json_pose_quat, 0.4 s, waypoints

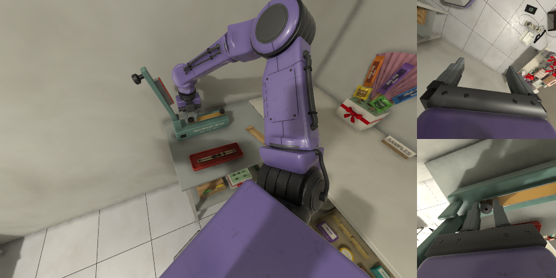R 518 -353 87, 0 0 -100, -49 -87 0, 31. L 460 401 302, 0 0 -100, 0 100 0, 94. Head -45 52. Camera 103 -53 582, 43 -43 -79, -71 -71 0
{"right": {"position": [0.518, -0.353, 0.087], "rotation": [0.002, 0.968, -0.251, -0.001], "gripper": 0.031}, "left": {"position": [0.460, 0.401, 0.302], "rotation": [0.000, 0.000, 1.000, 0.000], "gripper": 0.094}, "head": [-0.786, 0.909]}

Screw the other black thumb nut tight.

{"right": {"rotation": [0.002, 0.897, -0.442, -0.002], "gripper": 0.016}, "left": {"position": [0.460, 0.400, 0.302], "rotation": [0.000, -0.003, 1.000, 0.000]}, "head": [-0.784, 0.909]}
